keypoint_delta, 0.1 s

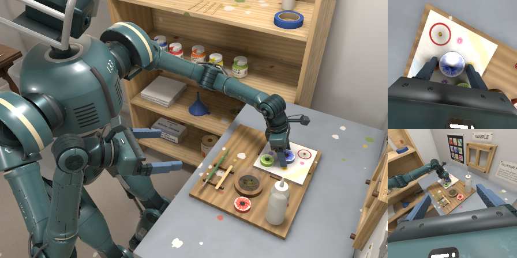R -83 556 548, 84 38 40, 44 -3 -90, 110. L 285 861 806, 30 95 -11, -34 0 -94, 71. Base. Camera 1726, -2 67 74, 100 3 0

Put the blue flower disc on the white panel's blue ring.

R500500500 L500498501499500495502500504 B500500500
